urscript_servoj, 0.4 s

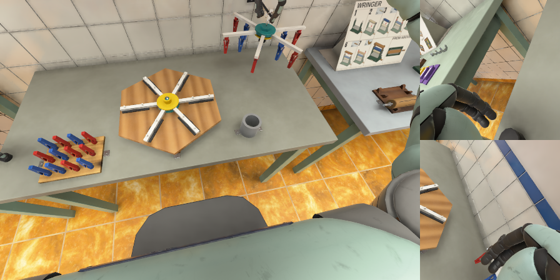R joints 78 69 -47 85 117 -86 24, 580 -264 352, 0 0 -100, 82 57 0, 26, tips 13 20 105, 18 59 105, 3 59 105. L joints 23 58 -6 61 49 -73 75, 478 661 43, 0 0 -100, -49 -87 0, 44, tips 13 -11 104, 18 -67 105, 3 -67 105. Torso joints 278. Base. Camera 107 -13 587, 46 -11 -88, -19 -98 2
servoj([1.3617, 1.1981, -0.8143, 1.4764, 2.0454, -1.5022, 0.4181]) # right
rq_move(173) # right
set_thumb([0.013, 0.020, 0.105]) # right
set_index([0.018, 0.059, 0.105]) # right
set_middle([0.003, 0.059, 0.105]) # right
servoj([0.3943, 1.0198, -0.1004, 1.0728, 0.8555, -1.2728, 1.3004]) # left
rq_move(116) # left
set_thumb([0.013, -0.011, 0.104]) # left
set_index([0.018, -0.067, 0.105]) # left
set_middle([0.003, -0.067, 0.105]) # left
set_torso([0.278])
set_base([0.000, 0.000, 0.0000])

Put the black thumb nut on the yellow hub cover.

servoj([0.4099, 0.9844, -0.1254, 1.0048, 0.8087, -1.1989, 1.2774]) # left
set_index([0.018, -0.068, 0.105]) # left
set_middle([0.003, -0.068, 0.105]) # left
set_base([0.000, 0.000, -0.0002])
